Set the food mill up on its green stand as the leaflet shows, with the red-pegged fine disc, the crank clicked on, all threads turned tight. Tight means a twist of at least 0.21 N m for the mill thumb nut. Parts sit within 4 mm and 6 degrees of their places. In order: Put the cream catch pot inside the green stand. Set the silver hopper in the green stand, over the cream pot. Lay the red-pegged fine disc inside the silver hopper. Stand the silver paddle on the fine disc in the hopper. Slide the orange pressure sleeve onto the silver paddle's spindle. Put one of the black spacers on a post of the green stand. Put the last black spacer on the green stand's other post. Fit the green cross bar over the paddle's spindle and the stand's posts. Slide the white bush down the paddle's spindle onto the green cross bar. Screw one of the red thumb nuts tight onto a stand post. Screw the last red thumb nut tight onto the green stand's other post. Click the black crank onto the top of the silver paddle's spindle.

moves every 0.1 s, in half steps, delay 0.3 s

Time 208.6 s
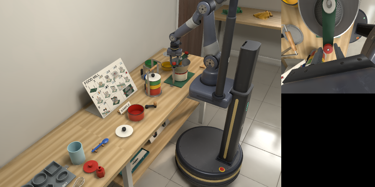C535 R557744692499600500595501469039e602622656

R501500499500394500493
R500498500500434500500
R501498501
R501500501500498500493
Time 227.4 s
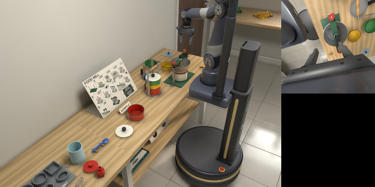C535 R579705703500600500420500560070e624619636

done
